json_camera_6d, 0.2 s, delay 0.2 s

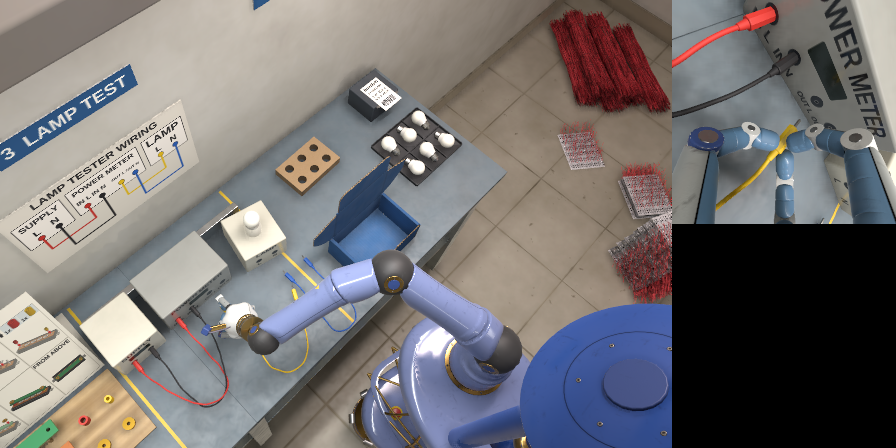R -291 227 1419, -52 -12 85, 38 -92 11, 10, tips 0 -14 132, 9 6 131, -11 8 131. Base. Camera 1437, 7 -44 -90
{"arm": {"position": [-0.291, 0.227, 1.419], "rotation": [-0.767, -0.379, -0.518, 0.382, -0.918, 0.106], "gripper": 0.010, "thumb": [0.000, -0.014, 0.132], "index": [0.009, 0.006, 0.131], "middle": [-0.011, 0.008, 0.131]}, "base": [0.000, 0.000, 0.000]}

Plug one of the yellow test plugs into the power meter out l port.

{"arm": {"position": [-0.287, 0.229, 1.418], "rotation": [-0.793, -0.342, -0.504, 0.381, -0.924, 0.028], "gripper": 0.000, "thumb": [0.000, -0.009, 0.128], "index": [0.010, 0.007, 0.132], "middle": [-0.007, 0.001, 0.127]}, "base": [0.000, 0.000, 0.000]}
